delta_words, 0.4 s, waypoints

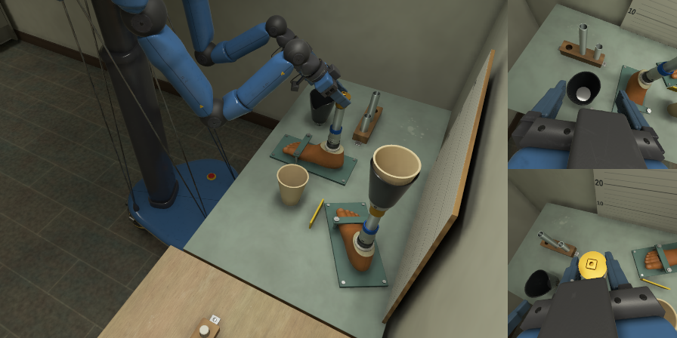R 279 732 972, 71 70 1, 1 0 -100, 47. L 227 806 1214, 67 70 -23, -32 0 -95, 94. Base. Camera 1044, 0 74 67, 100 0 0

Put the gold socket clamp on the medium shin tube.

R right 1 down 9 tipaway 0 close 10 L right 0 cw 1 B500499500
